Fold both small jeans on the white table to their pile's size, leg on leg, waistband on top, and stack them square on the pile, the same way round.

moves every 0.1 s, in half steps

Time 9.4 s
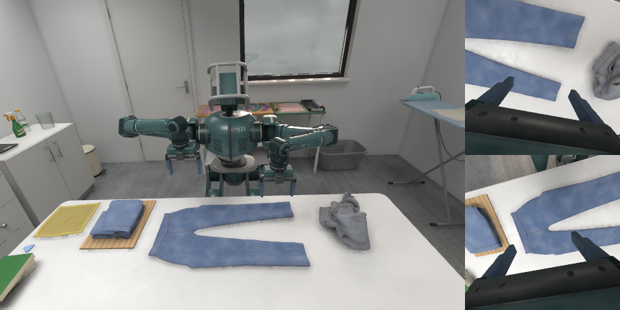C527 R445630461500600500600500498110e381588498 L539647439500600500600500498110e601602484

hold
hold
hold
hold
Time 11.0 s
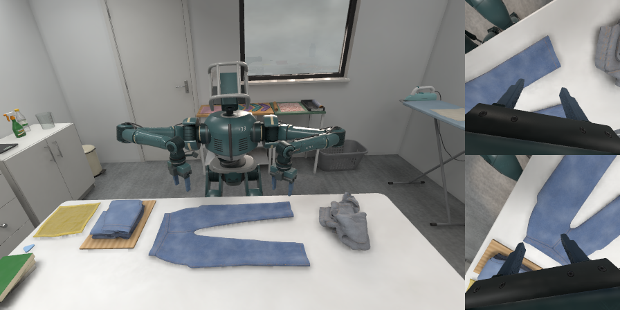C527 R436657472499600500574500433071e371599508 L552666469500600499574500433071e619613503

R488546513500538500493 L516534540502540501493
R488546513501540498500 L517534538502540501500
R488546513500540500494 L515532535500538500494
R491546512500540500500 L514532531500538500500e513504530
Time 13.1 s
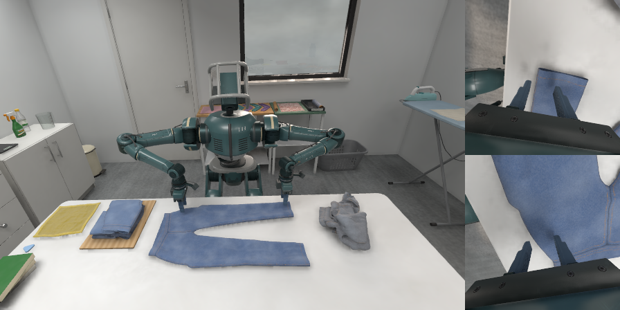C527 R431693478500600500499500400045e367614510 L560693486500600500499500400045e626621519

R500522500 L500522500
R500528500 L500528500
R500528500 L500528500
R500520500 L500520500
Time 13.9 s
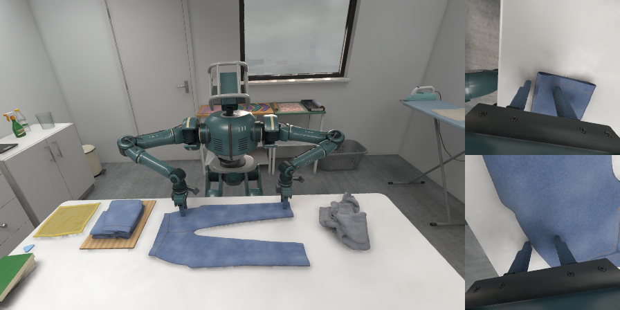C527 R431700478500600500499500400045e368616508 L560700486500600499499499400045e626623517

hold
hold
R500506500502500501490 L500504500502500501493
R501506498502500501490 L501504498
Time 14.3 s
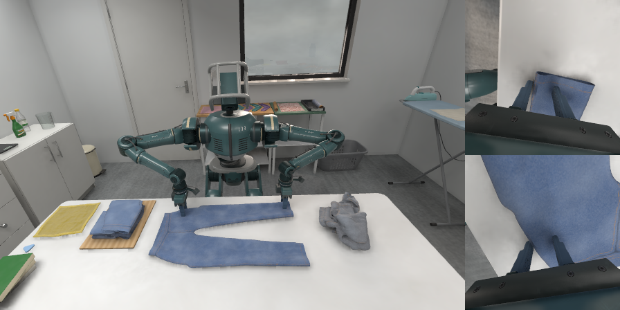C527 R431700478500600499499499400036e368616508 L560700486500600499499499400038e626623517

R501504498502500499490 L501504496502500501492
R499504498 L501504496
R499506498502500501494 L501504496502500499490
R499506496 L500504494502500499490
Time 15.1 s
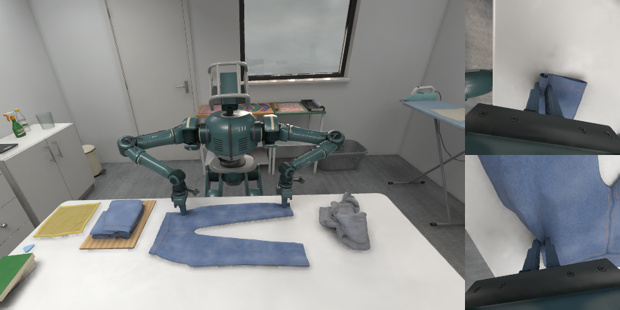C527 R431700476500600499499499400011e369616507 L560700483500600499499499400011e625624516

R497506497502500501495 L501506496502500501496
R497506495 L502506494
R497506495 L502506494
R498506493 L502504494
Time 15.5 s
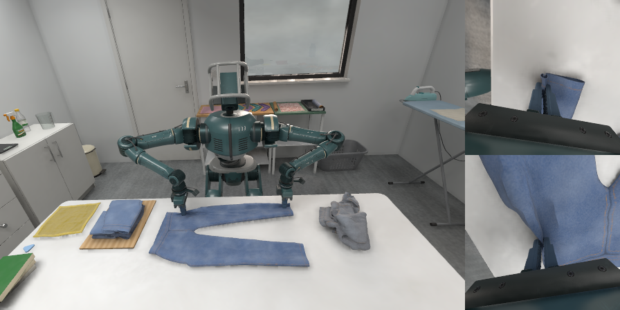C527 R431699475500600500499500400008e369616506 L560700482499600500499500400005e625623515

R498506493 L502504494
R497506495
R497504497
hold
L502506499
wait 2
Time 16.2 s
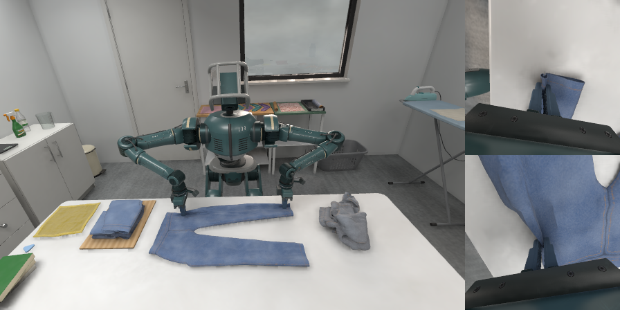C527 R431699474500600500499500400007e369616506 L560700482499600500499500400005e625624515

R499484498 L503482497501500498500
R499464496499502502500 L502460494
R498452491 L499448489501500498495
R499452487 L500450485
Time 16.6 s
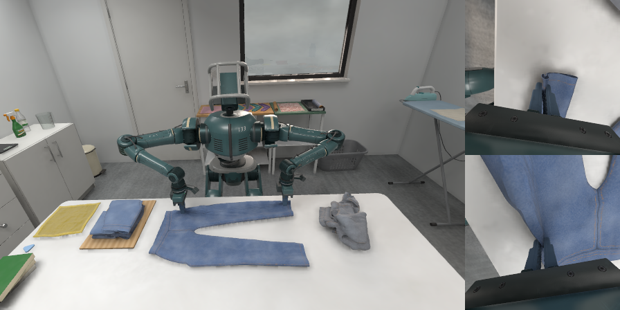C527 R431694473500600500498500400007e369614507 L560693481500600500499500400004e625622515

R500454484 L499452479
R499456479 L499456475
R499458475 L498458468
R500462471 L500460463
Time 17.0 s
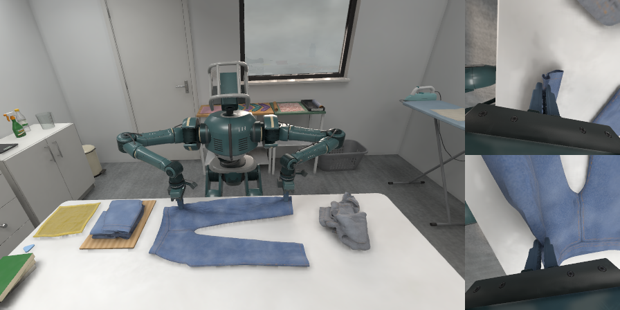C527 R431684469500600500498500400007e369611507 L559683475500600500499500400004e624619513

R500464469 L501462459
R499466465 L500464454
R500468463 L499468450
R501472459e516480479 L500472448
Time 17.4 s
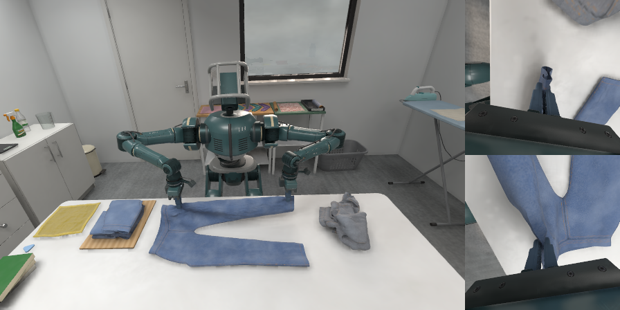C527 R431677462500600500498500400007e371608505 L559676466500600501499501400004e622617508

R499474456502500501500 L499474444
R500478454504498499500 L499476442502500501500e480486466
R500482454506500500500 L500480440e478484465
R498486452506500500500 L498484437502500499500
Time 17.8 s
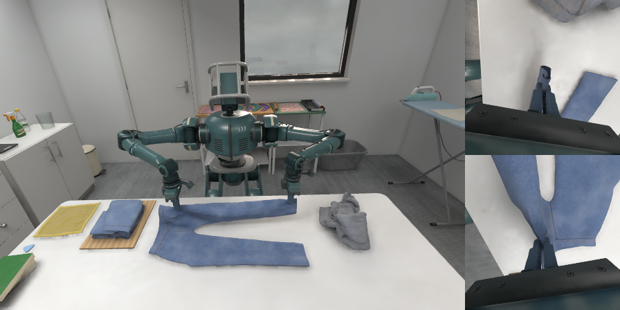C527 R431672453500600503498503400007e375605499 L559671454500600502499502400004e618615501

R499488450506500500500 L499490435502500499500
R499492450506500500500 L499492435502500499500
R499498450 L501498436502500501500
R499502450504500501500e530494467 L499500435502500501500
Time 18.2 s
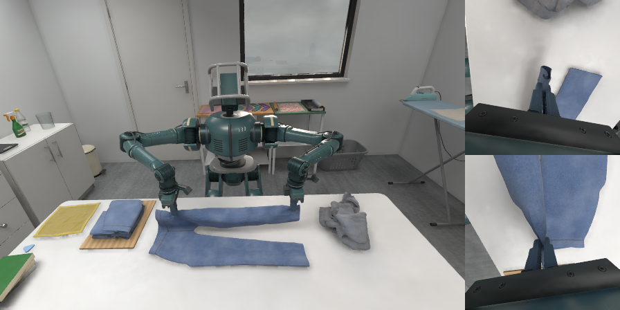C527 R431670442500600507498507400007e380605493 L559669441501600504499504400004e612614492

R497506449506500500500 L499506435502500501500
R497510449506500500500 L501510436502500499500
R498514452506500500500 L500514438502500499500
R500514454504500501500 L500514440502500499500
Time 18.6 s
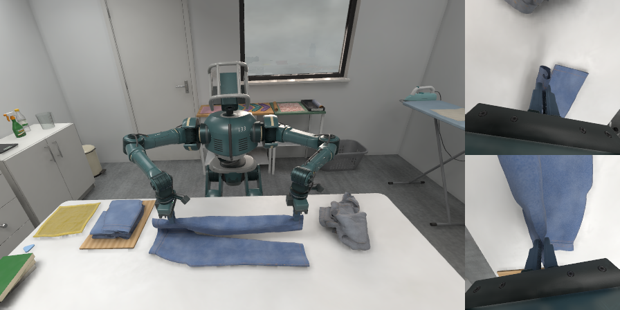C527 R431672432500599512498512401007e387606486 L558671427501600506499506400004e604615484

R497518456504500501500 L501520444502500501500
R497522458504500499500 L502522447502500501500
R498526460506500500500 L501526449502500499500
R499528466 L500528454502500499500
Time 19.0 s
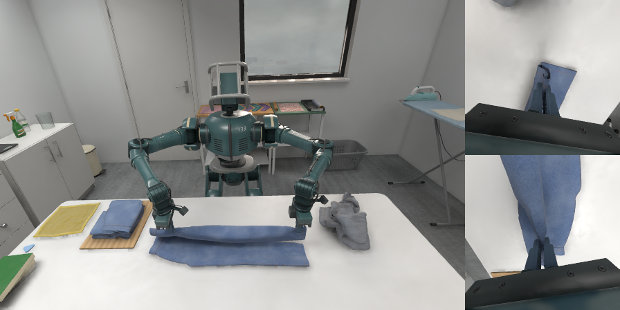C527 R431676423500599516498516401007e394609479 L558675416500600509499509400004e596617477

R499518479502500501500 L501518473
hold
hold
hold
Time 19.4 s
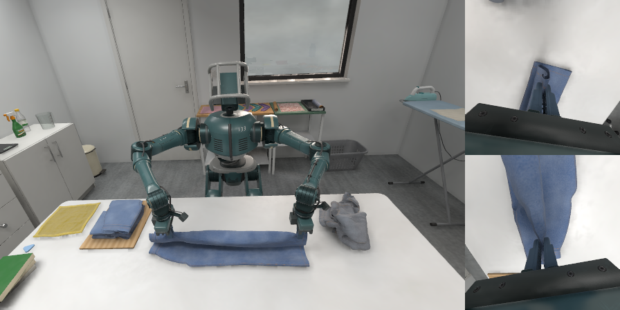C527 R431679421500599517498517401007e397611477 L558678413501600509499509400004e592618475

L500500500
hold
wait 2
R499512489502500501500 L501512488502500501500
R499522481504500501500 L500524475
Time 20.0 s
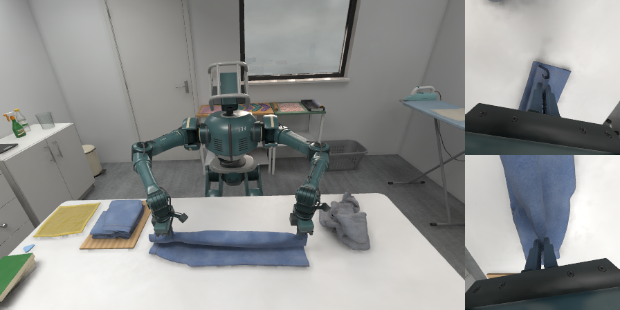C527 R430680419500598518498518402007e398611477 L558679411500600510499510400004e592619475

R498530477506500500500 L502530469502500499500
R499530479506500500500 L501530473502500499500
R498532483 L502532478
R498532485504500501500 L501532480502500499500
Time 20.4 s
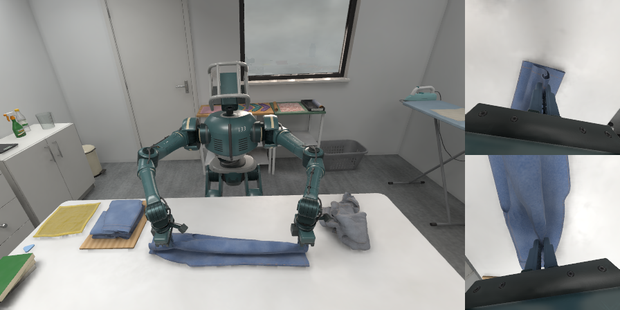C527 R430686415500598521498521402007e404616473 L559686406500599511499511401004e584623471

R497532489504500501500 L502532484502500499500
R498532491504500499500 L501532488502500499500
R498530493504500501500 L502532492502500501500
R499526498504500501500 L503526497
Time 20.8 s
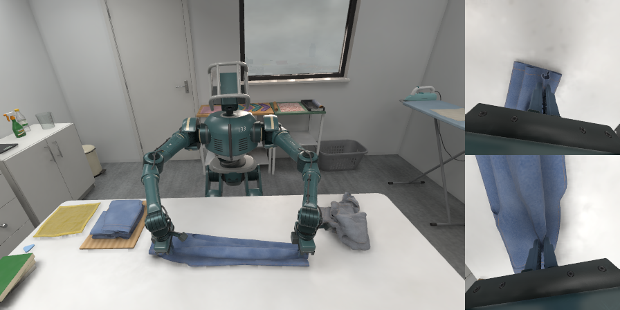C527 R430693413500597525498525403007e410622471 L558693404500599513499513401004e578626469

R498516499 L502516499
hold
hold
hold
R501484513502500501500 L500480515504500499500e514480504
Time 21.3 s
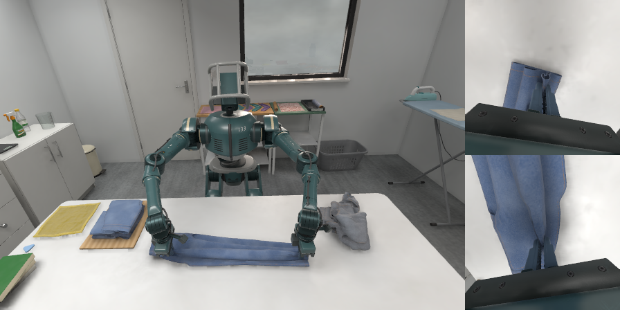C527 R430694413500597525498525403007e411623470 L559694404500599513499513401004e577628468

R500468525504500501500 L500460529
R500460531504500501500 L501450535506500500500
R500464531506500500500 L501456535506500500500
R501470527506500500500 L500462531506500500500
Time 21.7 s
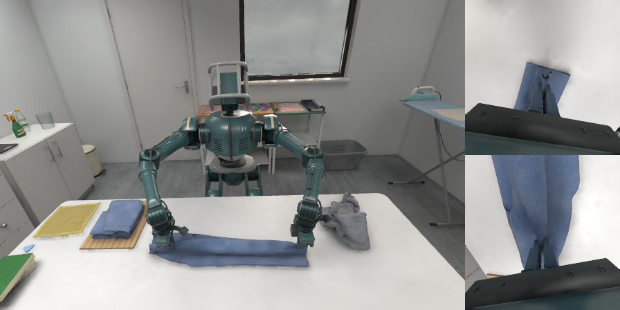C527 R430687419500596528498528404007e405618472 L559686410501599516499516401004e584622471

R501474527506500500500 L500468531506500500500
R501478527506500500500 L500474529506500500500
R500482525 L501480527506500500500
R500484525504500501500 L501486525506500500500
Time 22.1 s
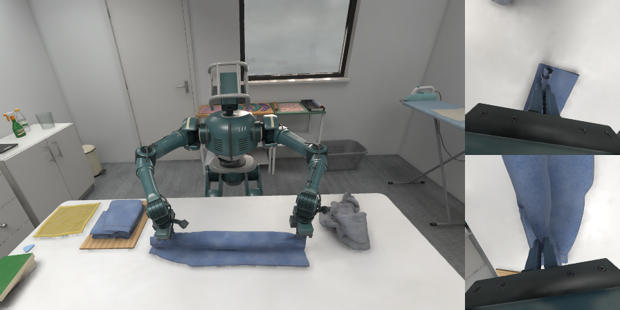C527 R431683424501595532498532405007e401615475 L559680415501598520499520402004e589620473

R499488527506500502500 L500490525506500500500
R500492523506500500500 L501494521506500500500
R500496515506500500500 L500498515506500500500
R501502504506500500500 L501504504506500500500
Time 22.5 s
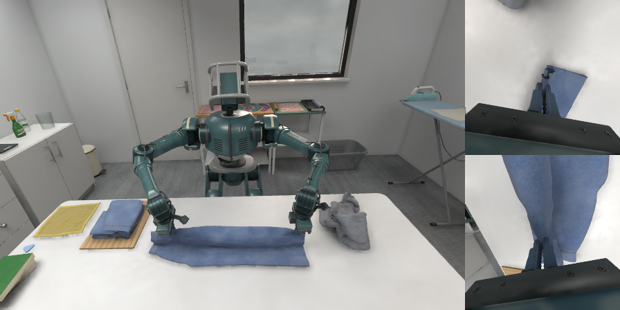C527 R431681429501594535498535406006e399614476 L559679420501597524499524403004e591619474

R501510498506500500500 L501512496
R499518489506500500500 L501524488504500499500
R498524483506500500500 L500532484506500500500
R499526481506500500500 L501534482506500500500
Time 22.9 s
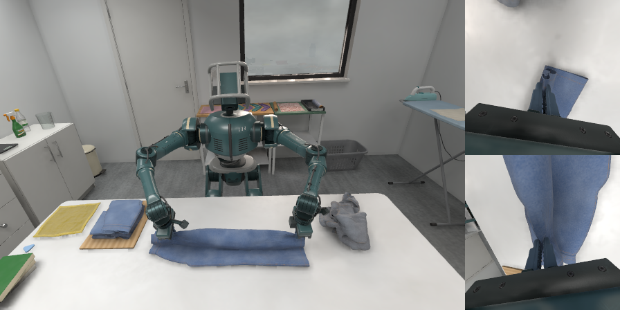C527 R431684427501592539498539408006e403617474 L559683418501596527499527404004e587622472

R499526481506500502500 L501530482504500499500
R500522484504500501500 L500526484
R499522487 L500522484
R499520489502498501500 L502520486502500501500
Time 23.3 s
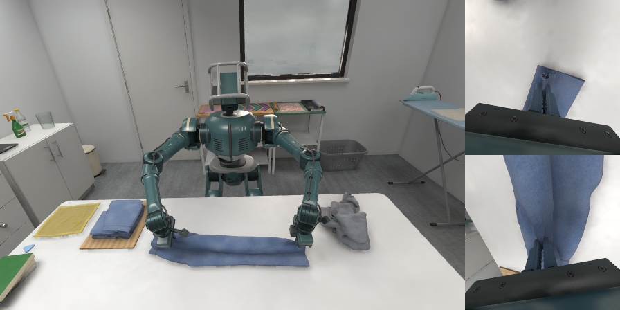C527 R431689423501591542498542409006e410622471 L558689414501596529499529404004e580625469

R499520487 L502520486
R499520487502500501500 L500518485502500499500
R498518491 L499516487
R499512496
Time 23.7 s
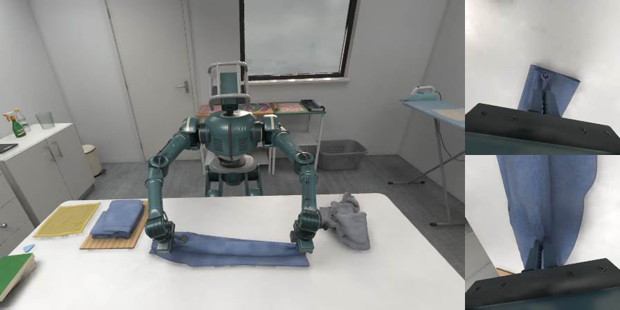C527 R430693421501590544498544410006e416626469 L558693411501595531499531405004e573628467

L502504499
hold
hold
hold
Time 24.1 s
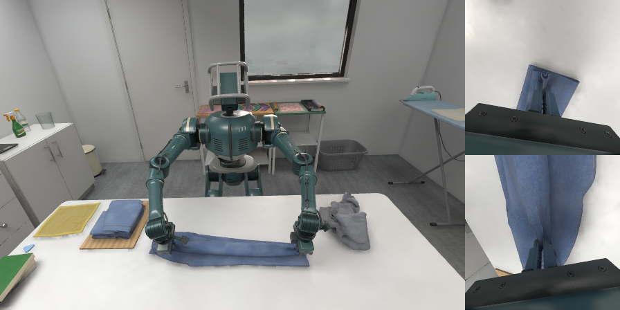C527 R430694421501590543498543410006e416626469 L558693411501595531499531405004e572628467

R498478506 L501476504
R499456512498500501500 L500454508498502499500
R500446516494500500500e449452513 L501444511e537464510
R501452519e454454517 L501448513498500501500e537466510
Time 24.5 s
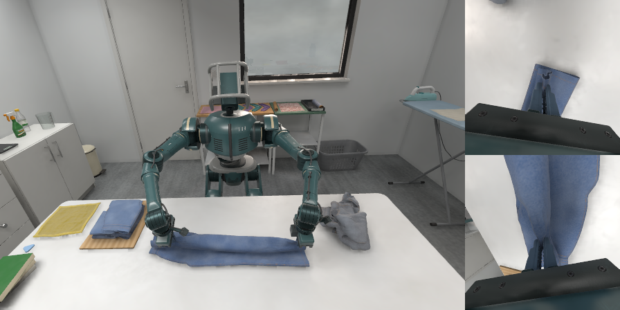C527 R431685423500591541498541409006e410620471 L559685412501596529498529404004e578624468

R499456520496500499500 L500452515e532468511
R500460523496500501500 L502456517498500499500e534474513
R499462527 L500456523498500499500
R500464531498500499500 L501458527
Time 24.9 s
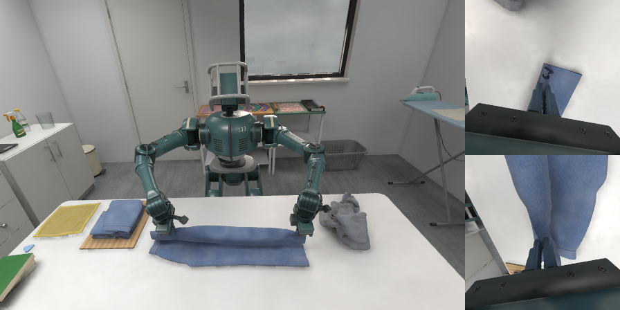C527 R431678428500592539498539408006e402613474 L558676416501596527499527404004e585618471

R501466535 L502460532500500500500
R501470535 L501464534
R500478531499500502500 L500472529500500500500
R501484521 L501480521500500500500
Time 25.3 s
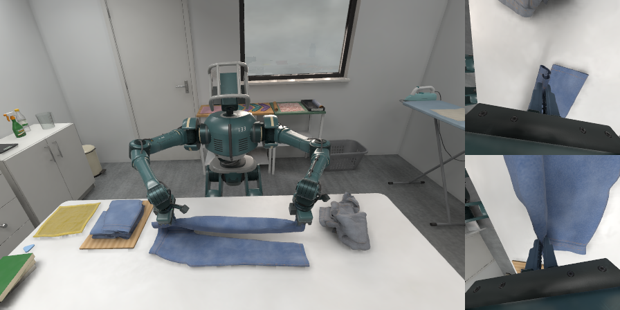C527 R431672435500593538498538407006e395609479 L559669422501597526499526403004e592615475

R499496510500500500500 L499494510
R498504499502500499500 L499506502502500501500
R498514493 L501520498504500499500
R501518490504498501500 L501526496504500499500
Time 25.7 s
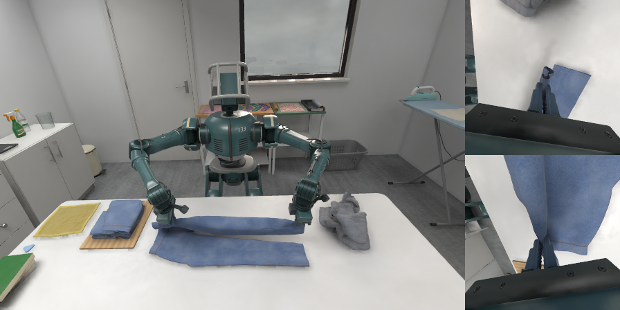C527 R431673435501592539498539408006e394609479 L559671423501596528499528404004e593616475

R499522487504500501500 L501528496
R500522485504500501500 L502530494504500501500
R498522483504500499500 L501530490504500499500
R499524479 L499528487504500499500
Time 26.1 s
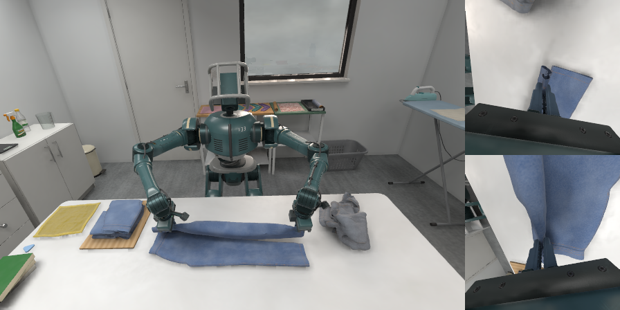C527 R431678432501591542498542409006e398613476 L558677421501595530499530405004e590619474

R499524475504500499500 L500526484504500499500
R499524473504500501500 L502526478504500499500
R500524471504500501500 L502526476504500499500
R499524473 L500524477
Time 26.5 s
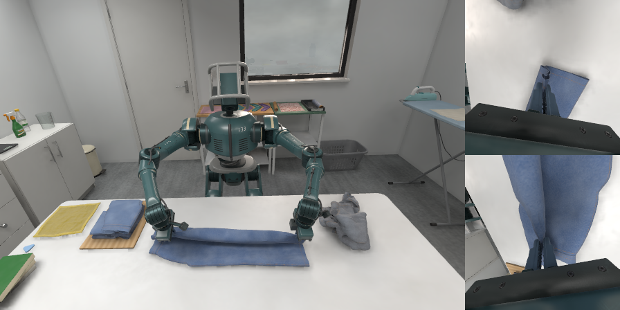C527 R431683426501590544498544410006e406617472 L559683417501594533499533406004e583622470

R499522475502500501500 L500520477502500501500
R498520477502500501500 L500518477
R500514485 L500512485502500499500
L500504494
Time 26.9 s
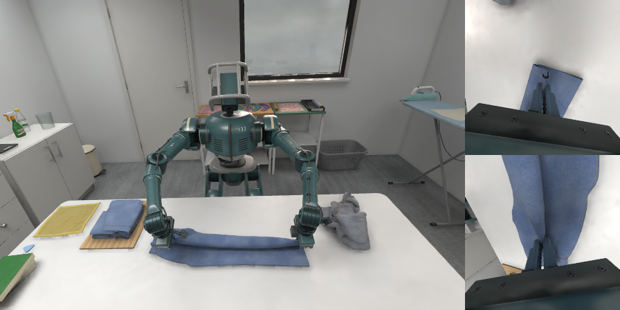C527 R431686422501589545498545411006e414622469 L559686413501594534499534406004e575625467

hold
R498498499
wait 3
L502500501
L503500503
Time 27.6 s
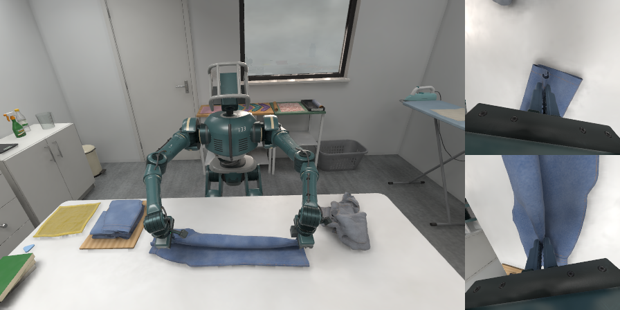C527 R430686422501589545498545411006e414622469 L558686413501594534499534406004e574625467

hold
hold
L500498500
hold
hold
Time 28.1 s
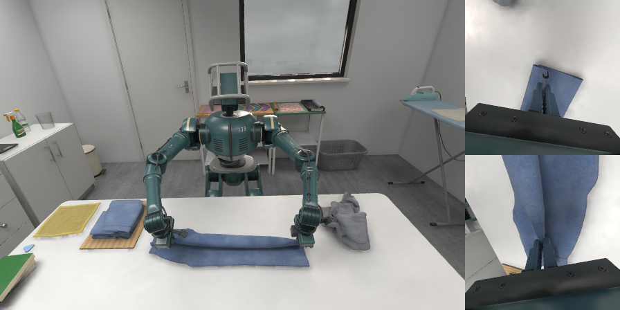C527 R431686422501589545498545411006e414622469 L559686413501594534499534406004e575625467

R499504498 L500504492498500499500
R500506494498500499500 L500506485496500501500
R500508492 L500506484496500501500
R499506489496500501508 L501504482496500499510
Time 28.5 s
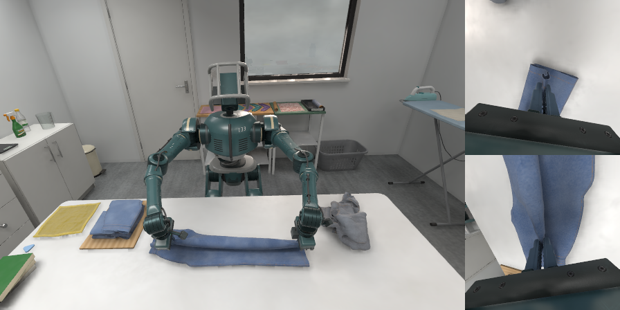C527 R431687421501590544498544410006e415622469 L559687410500595532499532405005e573625467

R499504489494500500500 L501504482494500498500
R498500485492500500517 L499502481490502499518
R500498484490500499500 L499500481487502501500
R503500482489500501518 L499500481487500501518
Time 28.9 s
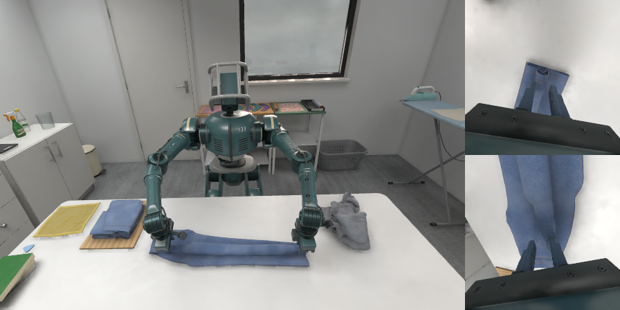C527 R430687418501592538498538408032e415622469 L559687406501597525498525403032e571625466

R501502480489500501500 L501500482490500499500
R501500480489498501519 L499500481490500499519
R500498477488500499500 L498500483489500501500
R497498479488500499508 L500500484489500501508
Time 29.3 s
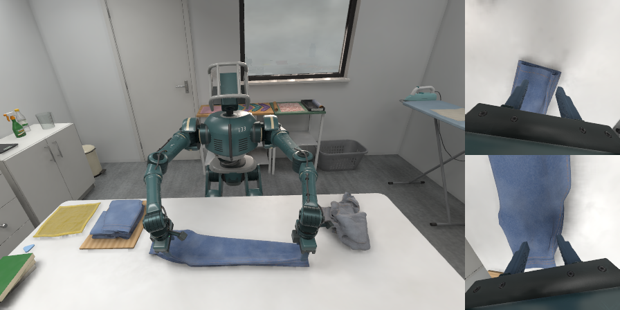C527 R430687413501595531498531405058e415621469 L559687403501598518499518402058e572625467

R499498475487500501500 L500498484489500501500
R501498473485500500500 L498496483490500499500e507490504
R500494475485500500500 L499494487490500499500e512486501
R499490481485500500500 L501490490490500499500
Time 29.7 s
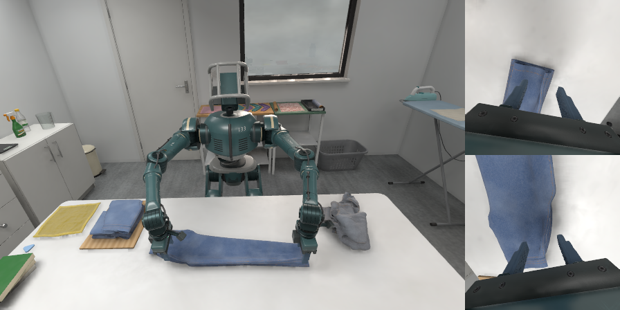C527 R430686408500598522498522402058e414620469 L558686400501599510498510401058e574623467

R501482490485500500500 L501486496491500502500
R501474498484500500503 L500476500492500500503
R500456506481500501500 L500462506492500500500
R500442515481500501500 L499450510492500500500
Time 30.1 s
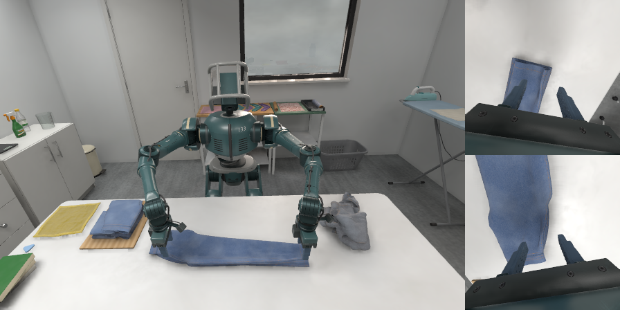C527 R430680408500600509498509400061e406614472 L559680400501600504498504400061e580620469

R500428525482500499500e441442536 L500442515494500500500
R500428529484500500500 L500438516494500500500
R501452521 L499458510496500501500
R502482509 L501484504
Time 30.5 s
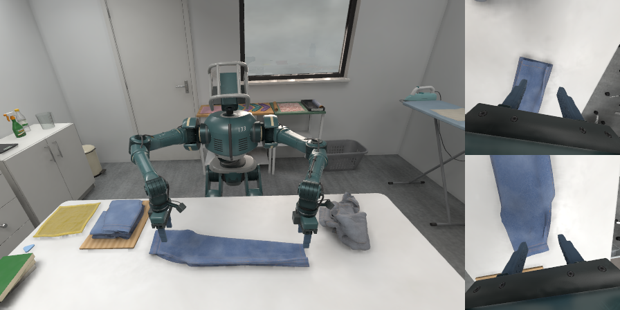C527 R430668413499600500498500400061e396604479 L559670403501600500499500400061e587614472

hold
hold
R487504509499484498497 L503504505500484500497
R473508515499468498500 L506508508501468502500
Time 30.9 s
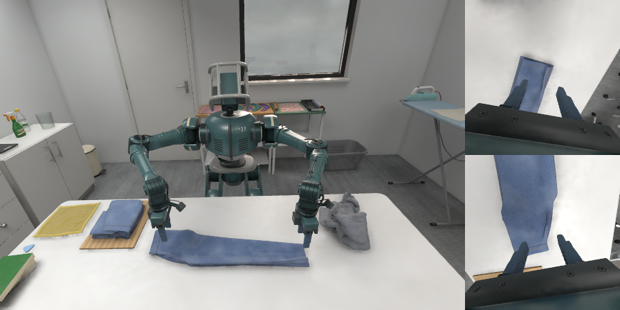C527 R429669414500600500506500400058e395604480 L559671403500600500506500400058e588614472

R466510518499462498500 L509508511501460502500
R471510517497460497500 L508508510501460502500
R471512517497460497500 L508510510501460502500e514500508
R470514519499460498497 L508512508501460502497e512498508
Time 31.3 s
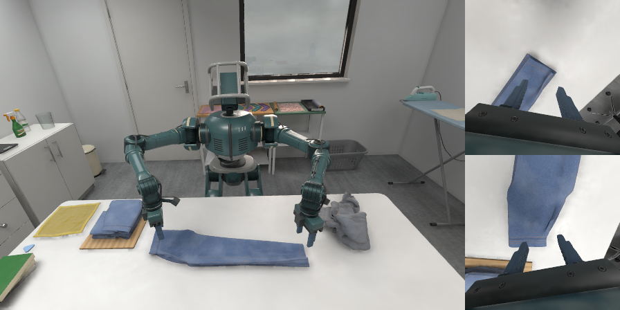C527 R422671418502600498534498406055e388606485 L561673405498600501534502406055e591615474

R472516517498462499500 L506512508501462502500
R475518516499460498500 L506514508501462502500
R476514512499460498500 L506514508501460502500
R478516513499462498497 L506516508502460501497
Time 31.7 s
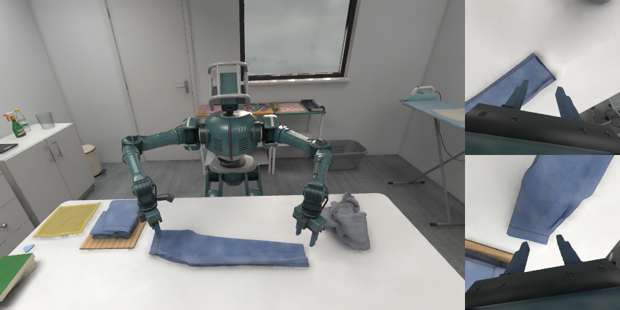C527 R417674421504600498559496419052e383608489 L562676407496600501559503420052e593616476

R480518513499462498500 L504516507501462502500
R480518513499460498500 L505516505501462502500
R482518512497460497500 L505518505501460502500
R485518510497460497500 L503518505503460503500
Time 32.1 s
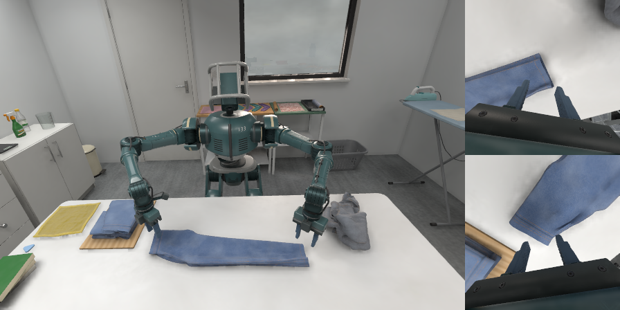C527 R413678423506600498579494439052e379611492 L563679408494600501580505440052e595618477

R485520508499462498500 L502518507501460502500e509504505
R488520507498462499496 L503518505501462502496e507502504
R490520508499462498500 L503520505501462502500e507504504
R492522508499460498500 L501520502501462502500
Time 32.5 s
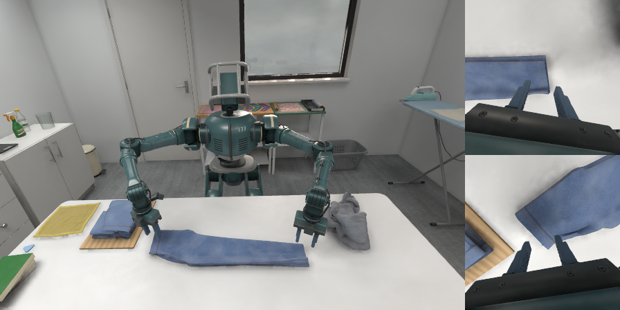C527 R410682425508600500593492464048e378613494 L563683409492600500593508464048e597619478

R490524506497466497500e498502501 L501520502502466501500
R493522504496472499500e498504501 L501522502502472501500
R493524502496474499500 L501526504502474501500
R495528503498474499500 L501528504503474503500
